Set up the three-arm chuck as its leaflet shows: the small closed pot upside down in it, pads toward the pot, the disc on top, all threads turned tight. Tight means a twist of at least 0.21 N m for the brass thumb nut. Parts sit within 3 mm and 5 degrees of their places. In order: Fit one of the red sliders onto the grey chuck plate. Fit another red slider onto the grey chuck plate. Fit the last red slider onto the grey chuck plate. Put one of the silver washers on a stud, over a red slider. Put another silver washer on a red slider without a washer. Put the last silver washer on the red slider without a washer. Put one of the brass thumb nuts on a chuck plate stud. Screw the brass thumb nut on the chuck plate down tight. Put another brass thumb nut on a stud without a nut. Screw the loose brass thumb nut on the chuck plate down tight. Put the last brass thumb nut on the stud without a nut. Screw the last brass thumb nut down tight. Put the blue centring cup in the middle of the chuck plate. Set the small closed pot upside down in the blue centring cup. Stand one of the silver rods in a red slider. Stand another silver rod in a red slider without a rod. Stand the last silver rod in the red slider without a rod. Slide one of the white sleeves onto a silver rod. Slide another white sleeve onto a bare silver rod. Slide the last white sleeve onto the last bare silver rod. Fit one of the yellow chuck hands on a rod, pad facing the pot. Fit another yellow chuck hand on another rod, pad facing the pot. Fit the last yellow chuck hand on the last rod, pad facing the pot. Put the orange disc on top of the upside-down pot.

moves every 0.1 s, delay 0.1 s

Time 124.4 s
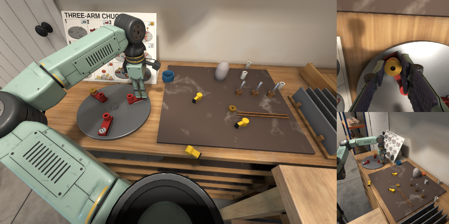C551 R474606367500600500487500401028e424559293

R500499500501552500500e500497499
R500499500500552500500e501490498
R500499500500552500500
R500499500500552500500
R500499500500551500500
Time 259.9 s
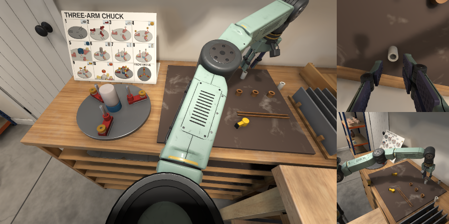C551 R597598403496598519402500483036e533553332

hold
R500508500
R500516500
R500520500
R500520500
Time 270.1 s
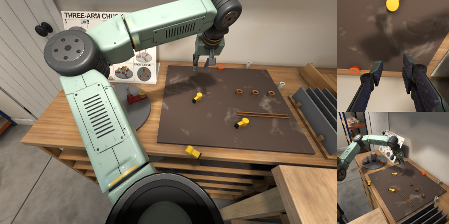C551 R539587387499591541400499500036e456544321

R547505527504507499500
R547505527505508499500
R547505527505508499500
R548505528505507499500
R548505528505507499500
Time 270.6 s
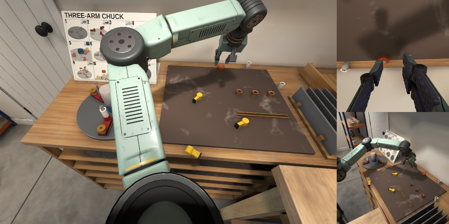C551 R567590403507588548401500515036e483547334

R549505527504507499500
R547505527504507499500
R547505527505506498500
R547505528505506498500
R548506528504506499500
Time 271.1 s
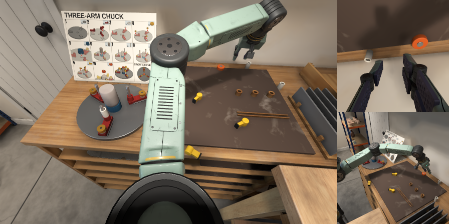C551 R591592416514585552403500525036e503552337

R545508526504506499500
R540511523504505499500
R526515517503503499500
R513516509502502499500
R503509505
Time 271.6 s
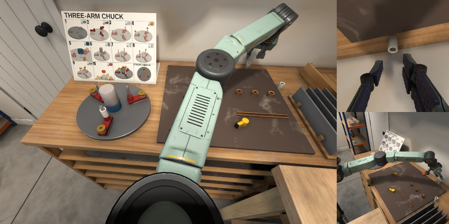C551 R611598427519582553406500534036e532560334

hold
R499500501
hold
R500502501
R500508503
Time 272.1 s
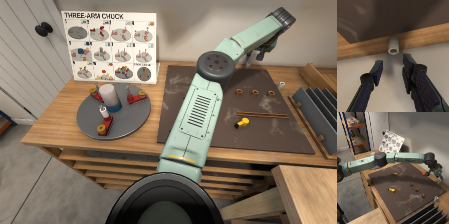C551 R612600427520582554406500534036e533561334

R500516505
R500522504
R500524501
R500521500
R500514500
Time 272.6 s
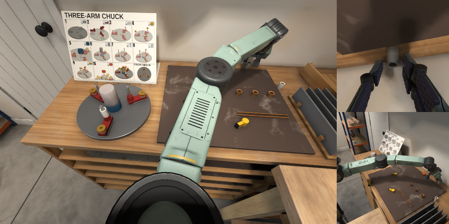C551 R612610429520582554406500534036e533566335

R500507499
R500502500
hold
R501500500500500500476
hold
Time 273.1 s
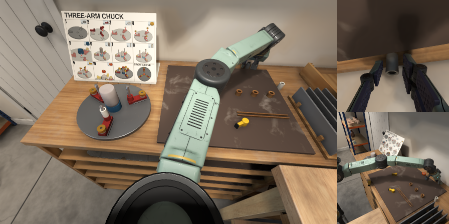C551 R612613429520582554406500534036e532567335

hold
hold
hold
hold
hold
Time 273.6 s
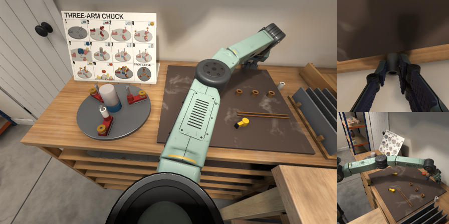C551 R612613429520582554406500534021e532567335

hold
hold
hold
R497488499
R493477497
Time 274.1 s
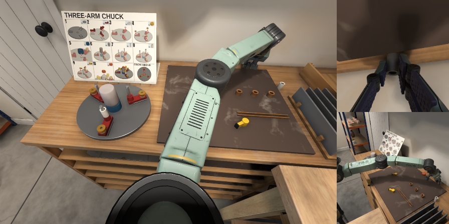C551 R611611429520581554406500534020e531566335

R479472491500497500500
R466475485500495500500e452482509
R455482481499493500500e443485508
R451489478499492500500
R451493478499491500500
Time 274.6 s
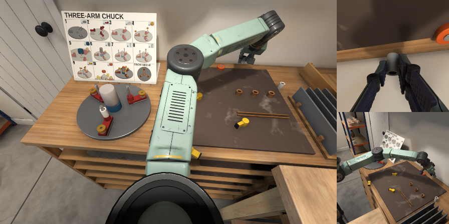C551 R593600420515581557403500525020e507558339

R450493478499490500500
R449493478499490501500
R450493478498490501500
R451493478498489500500
R450493478499488500500
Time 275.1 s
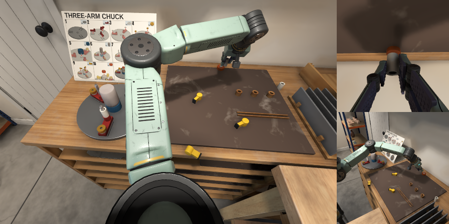C551 R570596409506581558400500509020e486551336

R449492478499488501500e462490485
R450493478499489501500
R451493478499489500500e464500485
R451493478499488500500e465507486
R451493479499488500500e467503483
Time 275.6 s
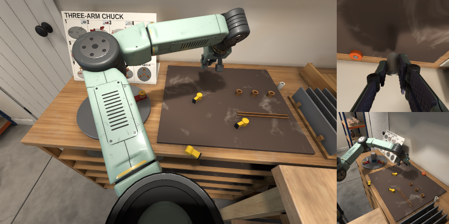C551 R543591397494581558401501488020e465547327

R450492478499488501500e467496478
R450492478499488501500e469494476
R450493478499488500500
R450493478499488500500
R451492478500489501500
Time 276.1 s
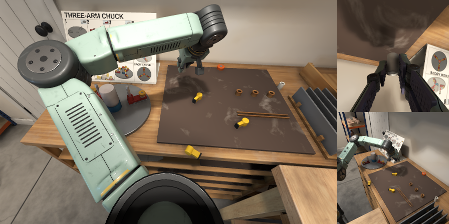C551 R516587385482582555405501468020e447546315

R450492478500489501500
R451492478499489500500e473500468
R451492478499489500500e474503467
R451493478499489500500
R450492478499490500500
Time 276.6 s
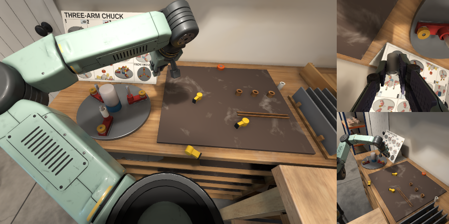C551 R490583372471581550414500450020e432545297

R450492478500490500500e480497458
R453496478500491500500e483497458
R459500481499493501500
R471508487499495501500
R485512494500497500500
